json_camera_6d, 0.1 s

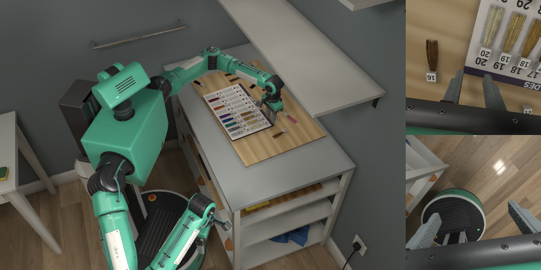R 12 380 1401, 8 68 72, -29 71 -64, 110. L 337 -88 1857, 6 68 73, -47 -63 62, 32. Base. Camera 1389, -7 -68 -73
{"right": {"position": [0.012, 0.380, 1.401], "rotation": [0.954, 0.161, -0.252, -0.289, 0.711, -0.641], "gripper": 0.110}, "left": {"position": [0.337, -0.088, 1.857], "rotation": [-0.882, 0.380, -0.279, -0.468, -0.627, 0.623], "gripper": 0.032}, "base": [0.000, 0.000, 0.000]}

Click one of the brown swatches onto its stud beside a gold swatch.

{"right": {"position": [0.011, 0.380, 1.401], "rotation": [0.954, 0.161, -0.252, -0.289, 0.711, -0.641], "gripper": 0.110}, "left": {"position": [0.377, -0.062, 1.835], "rotation": [-0.860, 0.414, -0.299, -0.505, -0.605, 0.615], "gripper": 0.032}, "base": [0.000, 0.000, 0.000]}
